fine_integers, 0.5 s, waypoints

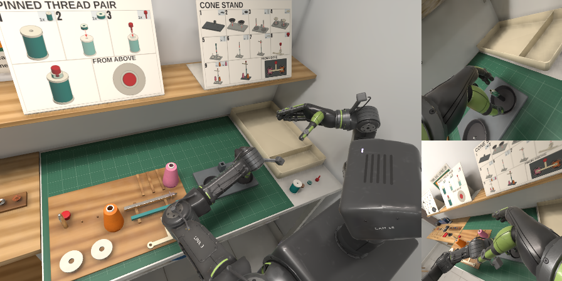R 357 -202 1183, 16 89 -42, 99 -17 0, 96, tips 15 -12 123, 21 106 124, 4 106 125, -13 107 122, -28 104 102. L 442 -174 893, 1 -14 -99, -80 59 -9, 68, tips 15 -4 125, 23 -88 125, 6 -86 125, -10 -40 66, -22 -39 59. Base. Camera 43 415 1681, 53 -48 -70, -56 -81 14
35717,-20158,118256,-16703,-14080,-10723,9600,1496,-1202,12307,2110,10571,12422,396,10625,12529,-1254,10675,12161,-2815,10440,10220,44163,-17385,89336,13891,-27559,2013,6823,1537,-370,12535,2335,-8830,12531,615,-8556,12518,-982,-4007,6598,-2167,-3939,5904,0,0,0

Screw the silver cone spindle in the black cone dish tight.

35731,-20188,118249,-16712,-14087,-10721,9600,1493,-1193,12310,2113,10562,12425,393,10616,12531,-1256,10666,12164,-2815,10434,10224,44061,-17287,89219,17057,-24281,5030,3832,1533,-2031,12450,2334,-7259,12538,614,-7128,12513,-990,-4059,6547,-2167,-4002,5864,-11,17,3
